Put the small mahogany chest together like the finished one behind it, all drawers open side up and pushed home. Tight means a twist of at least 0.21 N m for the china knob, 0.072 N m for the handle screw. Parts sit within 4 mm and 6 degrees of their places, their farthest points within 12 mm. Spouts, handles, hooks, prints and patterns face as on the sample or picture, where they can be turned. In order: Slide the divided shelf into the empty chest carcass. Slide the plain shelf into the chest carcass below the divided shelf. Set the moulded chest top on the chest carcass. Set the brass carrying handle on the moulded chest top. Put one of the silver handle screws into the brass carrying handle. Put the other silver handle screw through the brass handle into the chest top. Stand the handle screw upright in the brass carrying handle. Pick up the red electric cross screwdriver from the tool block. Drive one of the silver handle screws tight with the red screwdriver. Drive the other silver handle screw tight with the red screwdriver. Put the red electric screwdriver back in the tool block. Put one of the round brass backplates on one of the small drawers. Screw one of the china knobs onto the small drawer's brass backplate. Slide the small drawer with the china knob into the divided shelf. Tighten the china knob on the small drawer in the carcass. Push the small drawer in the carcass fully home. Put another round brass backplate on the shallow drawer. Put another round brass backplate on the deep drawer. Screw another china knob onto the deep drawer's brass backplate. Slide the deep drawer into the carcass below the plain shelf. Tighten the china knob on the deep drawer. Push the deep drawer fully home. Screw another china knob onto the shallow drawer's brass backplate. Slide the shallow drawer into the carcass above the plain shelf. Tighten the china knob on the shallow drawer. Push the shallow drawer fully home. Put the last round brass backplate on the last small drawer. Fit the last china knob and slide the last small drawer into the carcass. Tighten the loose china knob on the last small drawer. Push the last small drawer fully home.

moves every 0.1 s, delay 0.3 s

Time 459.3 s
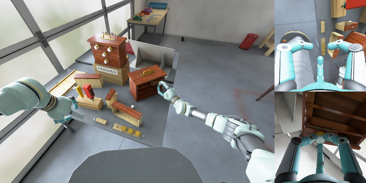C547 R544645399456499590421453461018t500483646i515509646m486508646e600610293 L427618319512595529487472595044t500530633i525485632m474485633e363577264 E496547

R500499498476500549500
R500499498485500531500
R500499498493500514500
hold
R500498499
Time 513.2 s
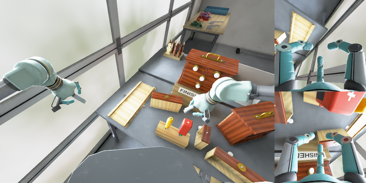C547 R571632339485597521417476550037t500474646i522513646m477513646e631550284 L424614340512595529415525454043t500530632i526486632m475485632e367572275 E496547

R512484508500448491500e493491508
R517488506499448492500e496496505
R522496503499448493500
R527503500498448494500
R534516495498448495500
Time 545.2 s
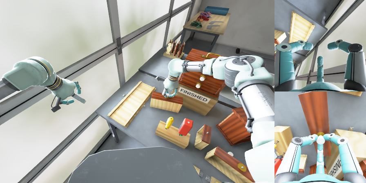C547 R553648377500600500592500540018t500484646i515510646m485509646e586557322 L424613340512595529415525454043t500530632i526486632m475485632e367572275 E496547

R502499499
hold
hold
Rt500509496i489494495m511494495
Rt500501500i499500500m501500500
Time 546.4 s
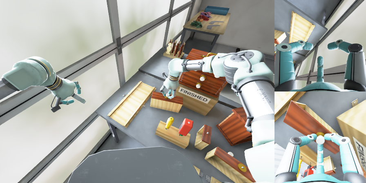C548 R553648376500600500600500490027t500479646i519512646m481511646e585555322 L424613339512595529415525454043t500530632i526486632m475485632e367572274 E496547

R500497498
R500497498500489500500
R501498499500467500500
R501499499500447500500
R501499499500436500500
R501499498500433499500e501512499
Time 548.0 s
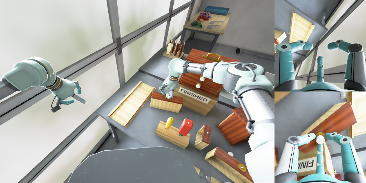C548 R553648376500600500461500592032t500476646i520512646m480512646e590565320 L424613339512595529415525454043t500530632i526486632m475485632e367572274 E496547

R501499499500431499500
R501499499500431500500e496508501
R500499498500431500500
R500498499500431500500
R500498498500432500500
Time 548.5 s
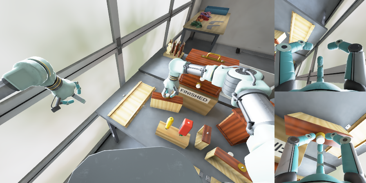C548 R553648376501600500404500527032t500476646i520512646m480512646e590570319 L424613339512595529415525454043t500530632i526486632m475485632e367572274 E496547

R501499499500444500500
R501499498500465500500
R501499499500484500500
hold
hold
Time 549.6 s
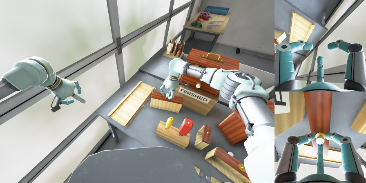C548 R553648376500600500426500433028t500478646i519511646m481511647e591573318 L424613339512595529415525454043t500530632i526486632m475485632e367572274 E496547

Rt500504498i494497497m505497497
Rt500511495i486492493m512493493
Rt500514493i484490491m514492491
Rt500512494i485491492m514492492
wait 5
R500499498500504500500
R500500498500522500500
R500500498501543500500
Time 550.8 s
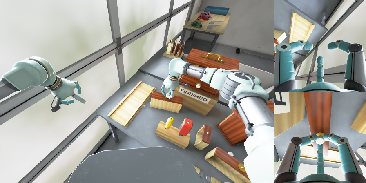C548 R553648376500600500426500433018t500483646i515509646m485509646e591573318 L424613339512595529415525454043t500530632i526486632m475485632e367572274 E496547

R501501498501560500500
R501502498500567500500e495492503
R501502499500569500500t500514494i483490490m516490491
R501501499500569500500t500515493i481489489m518489489
R501501498500569500500t500516492i479488487m519488488
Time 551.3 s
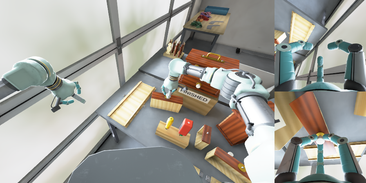C547 R553648376500600500401500485018t500483646i515508646m485509646e591571319 L424613339512595529415525454043t500530632i526486632m475485632e367572275 E496547

R501502498500569500500
R501502498500569500500
R501501498500568500500
R501501498501568500500e494491504
R501502498501569500500
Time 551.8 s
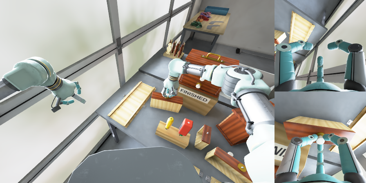C547 R553649376501600500434500575018t500483646i515508646m485509646e590567320 L424613340512595529415525454043t500530632i526486632m475485632e367572275 E496547

R501501498501569500500
R501502498500569501500
R501501498500569501500
R501502498500569500500e491492504
R501502498500569500500
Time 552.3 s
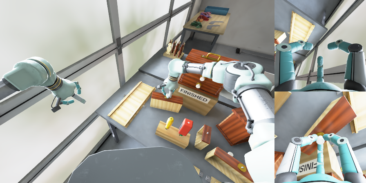C547 R553649377500600500535499594018t500483646i515508646m485509646e589563321 L424613339512595529415525454043t500530632i526486632m475485632e367572275 E496547

R501502498500569500500
R501502498500569500500
R501501498500565500500e489491504 Le502502502
R501500498500547500500
R501499498
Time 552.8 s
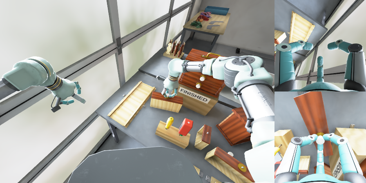C547 R553648377500600500595500531018t500483646i515508646m485509646e586558322 L424613339512595529415525454043t500530632i526486632m475485632e367572275 E496547

hold
hold
hold
Rt500512494i484492491m514490491
Rt500504499i494497498m505497498
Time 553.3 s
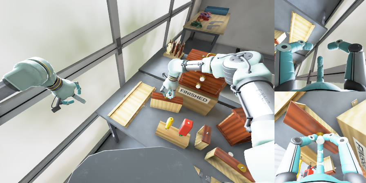C548 R553649376500600500600500490018t500483646i515508646m485509646e585556322 L424614339512595529415525454043t500530632i526486632m475485632e367572274 E496547

Rt500499500i501500500m499500500
Rt500498500i502501500m498501500
Rt500497500i502501500m497502500
Rt500497500i502502500m497502500
Ri502501500m498501500
hold
Rt500498500i502501500m499500500
hold
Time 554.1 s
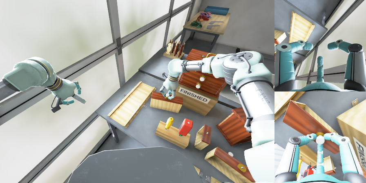C548 R553649376500600500600500490028t500478646i519511646m481511646e585556322 L424614339512595529415525454043t500530632i526486632m475485632e367572274 E496547

R501497499500497500500i501501500
R501497499500478500500t500499500m499501500
R501497499500457500500
R501499498500440500500
R501499498500433500500
R501499498500431500500
R501499499500431500500e501513499
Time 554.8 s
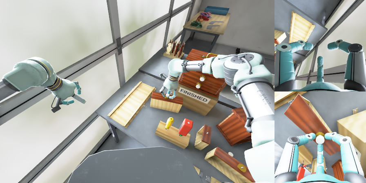C548 R553649376500600500596500528031t500476646i520511646m480512646e586558322 L424614339512595529415525454043t500530632i526486632m475485632e367572274 E496547

R500499499500431500500
R500498499500431500500
R500498498500431500500
R501498498500432500500
R501499498500432500500
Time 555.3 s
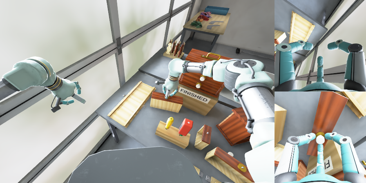C548 R553648376500600500519500598031t500476646i520511646m480512646e589562321 L424613339512595529415525454043t500530632i526486632m475485632e367572274 E496547

R501499499500431500500e497510500
R500499499500431500500
R500499499500431500500
R500499498500431500500
R501499499500431499500
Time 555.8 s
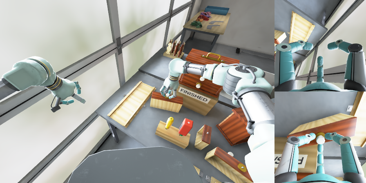C548 R553648376500600500435500576031t500476646i520511646m480512646e590567319 L424613339512595529415525454043t500530632i526486632m475485632e367572274 E496547

R501499499500431499500
R500498499500431500500
R500499498500431500500e497508500
R500498498500435500500
R500499498500453500500
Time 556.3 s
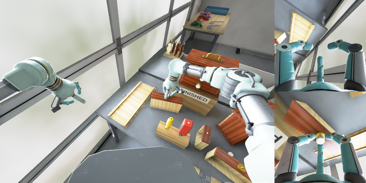C548 R553649376500600500403500477031t500476646i520511646m480512646e590572318 L424614339512595529415525454043t500530632i526486632m475485632e367572274 E496547

hold
R501499499
hold
hold
hold
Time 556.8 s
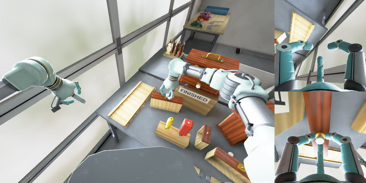C548 R553648376500600500426500432031t500476646i520511646m480512646e591573318 L424613339512595529415525454043t500530632i526486632m475485632e367572274 E496547

R500498499t500508500i496498500m506496500
Rt500510500m508495500
Rt500505500i496498500m503498500
R501498499t500499500i496498500m499500500
Rt500504498i496498498m504497498
Rt500511495i490494495m513492494
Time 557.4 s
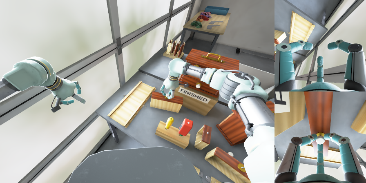C548 R553648376500600500426500433022t500481647i516509647m483510647e590573318 L424613339512595529415525454043t500530632i526486632m475485632e367572274 E496547

Rt500515494i486492492m517490491
R500499499501503500500
R500500498501522500500
R500500498501543500500t500512494
R500501498500560500500i486492492
R500502498500567501500t500513493i485492491m515489491
R500502498500569501500t500515493i483491490m517488490
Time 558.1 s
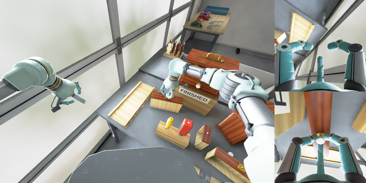C548 R553648377500600501414501448018t500484646i516509646m485510646e591573318 L424613339512595529415525454043t500530632i526486632m475485632e367572274 E496547

R500501498500569501500t500516492i481490489m519487488e494492505
R500501498500569501500t500517491i480489488m520486487
R500501499500569500500
R500501499500569500500i480490488
R500501499500569501500
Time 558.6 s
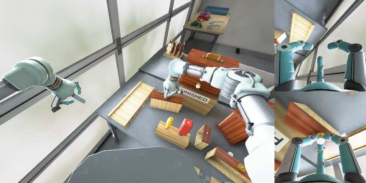C547 R553649377500600501406500533018t500484646i516509646m486509646e590569319 L424613339512595529415525454043t500530632i526486632m475485632e367572275 E496547

R500501499500569501500
R500501499500569501500e493491504
R500501499500569500500
R500501499500569500500
R500501499501569500500
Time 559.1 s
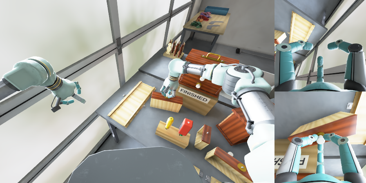C547 R553649377500600500476500597018t500484646i516509646m486509646e589565320 L424613340512595529415525454043t500530632i526486632m475485632e367572275 E496547

R501501499501569500500
R501501499501569500500
R501501499500569501500e491490504
R501501499500569501500
R501501499500566501500
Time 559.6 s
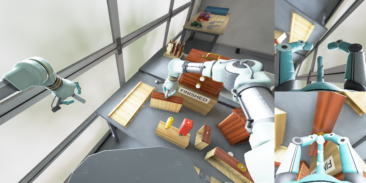C547 R553649377501600500568499573018t500484646i516509645m486509646e587561322 L424613340512595529415525454043t500530632i526486632m475485632e368572275 E496547

R501500499500547500500
R502499499500526500500
hold
hold
Rm519485487
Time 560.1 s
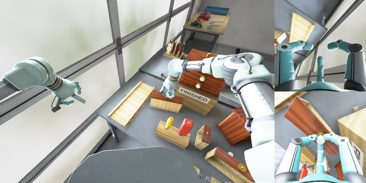C547 R553649377500600500600500492018t500484646i516509646m486509646e585556322 L424613339512595529415525454043t500530632i526486632m475485632e368572275 E496547

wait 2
Rt500509496i489495495m510493495
Rt500501500i499500500m501500500
Rt500499500i501501500m499501500
Rt500498500i502501500m498501500
Rt500497499i503502499m497501499
Rt500497500m497502500
Rt500497500i502501500m498501500
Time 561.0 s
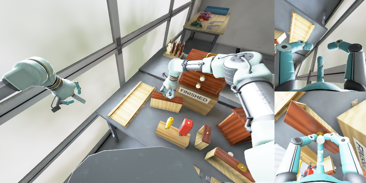C547 R553649377500600500599500490022t500482647i518510646m484510646e585556322 L424613339512595529415525454043t500530632i526486632m475485632e367572275 E496547

Rt500497500i500500501m498501500
Ri500500501
R500497499
R500497499501488500500t500499500i501501500
R500497499501467500500
R501498498500446500500m499500500
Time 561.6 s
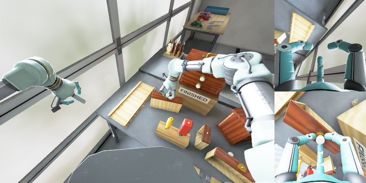C548 R553649376500600500600500490030t500477646i520511646m480512646e585556322 L424613339512595529415525454043t500530632i526486632m475485632e367572274 E496547

R501499498500435500500
R501499499500432500500
R501499498500431500500e501513499
R501498499500431500500
R500498498501431500500
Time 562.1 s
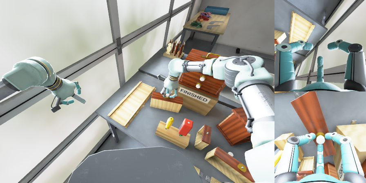C548 R553649376500600500583500555031t500476646i521512646m480512646e588560321 L424613339512595529415525454043t500530632i526486632m475485632e367572274 E496547

R500498499501431500500
R501499499501431499500
R501499499500431499500
R501499498500431499500e497510500
R500499498500431500500
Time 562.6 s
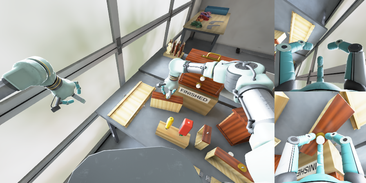C548 R553648376500600501498499600032t500476646i521512646m479512646e590564320 L424613339512595529415525454043t500530632i526486632m475485632e367572275 E496547

R501499498500431500500
R500499499500431500500
R501499499500430499500
R500499499500430500500
R500498499500430500500e497509499
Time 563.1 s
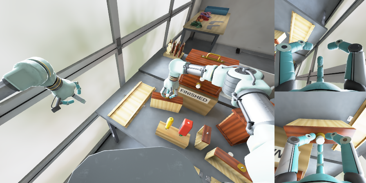C548 R553649376500600500410500544032t500476646i521512646m479512646e590569319 L424614339512595529415525454043t500530632i526486632m475485632e367572274 E496547

R500499499501431500500
R500498499501431500500
R500499498501443500500
R501498498500464500500
hold
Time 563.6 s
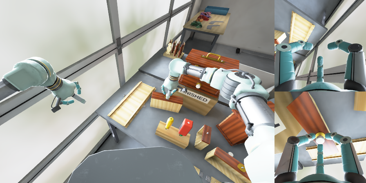C548 R553649377500600500410500457032t500476646i521512646m479512646e591573318 L424614339512595529415525454043t500530632i526486632m475485632e367572274 E496547

hold
hold
R500499499
Rt500503500i497498500m502499500
Rt500507500i494496500m506496500
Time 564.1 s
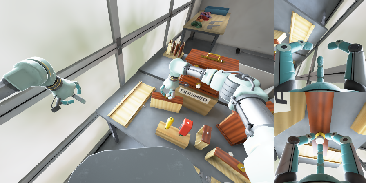C548 R553648376500600500428500431032t500476646i521512646m479512646e591574318 L424613339512595529415525454043t500530632i526486632m475485632e367572274 E496547

Rt500504499i495497498m505497499
R501499499t500502500i498499500m501499500
hold
Rt500507498i492496497m508496497
Rt500513494i484491491m516491492
Rt500514493i482490490m517490490
Rt500510495i487492493m513492493
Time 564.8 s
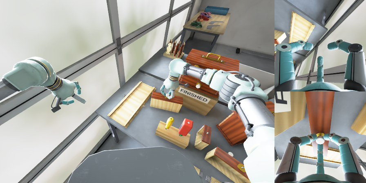C548 R553649377500600500428500431021t500482646i516509646m484509646e591574318 L424613339512595529415525454043t500530632i526486632m475485632e367572274 E496547

Rm513493493
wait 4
R500499499500503500500
R500500499500521500500
R500501498500541500500
R500501498500557500500e495493504
R500502498500563500500t500512494i484492491m514491492
R501502499500566500500t500513494i482492490m516489491
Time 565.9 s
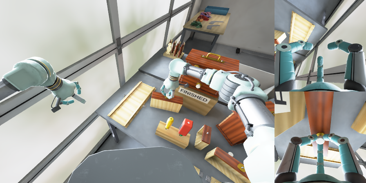C547 R553649377500600500416500446018t500483646i516508645m485509645e590574318 L424613339512595529415525454043t500530632i526486632m475485632e367572275 E496547

R500502498500566500500t500515492i480491488m517488489
R500502498500566500500t500515493i480491489
R500502498500566501500
R501502498500566501500e495493504
R501502498500566501500
